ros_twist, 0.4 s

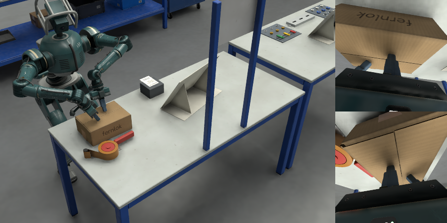R 543 -160 123, 9 43 -90, -98 19 -1, 0. L 504 -76 121, 45 -13 -88, 27 96 0, 0. Base. Camera 2009 -1138 1468, -55 58 -60, 73 68 -1

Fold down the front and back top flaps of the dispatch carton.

right_twist: {linear: {x: 0.060, y: -0.013, z: 0.128}, angular: {x: -0.01, y: 0.00, z: 0.00}}
right_gripper: {position: 0.000}
left_twist: {linear: {x: -0.054, y: 0.014, z: 0.124}, angular: {x: 0.00, y: 0.00, z: 0.00}}
left_gripper: {position: 0.000}
cmd_vel: {linear: {x: 0.000, y: 0.000}, angular: {z: 0.000}}
